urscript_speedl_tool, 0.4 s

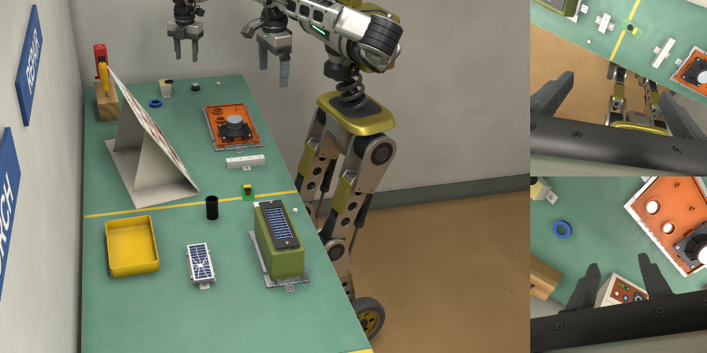R -258 868 2079, -1 100 0, 95 1 -32, 50. L 27 705 1583, 0 100 0, -43 0 90, 110. Base. Camera 1090, 0 54 84, 100 -1 0

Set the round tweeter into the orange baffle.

speedl(in_tool([0.017, -0.005, 0.012, 0.00, 0.00, 0.00]), a=5) # right
rq_move(139) # right
speedl(in_tool([0.000, 0.000, 0.000, 0.00, 0.00, 0.00]), a=5) # left
rq_move(0) # left
set_base([0.000, 0.000, 0.003])
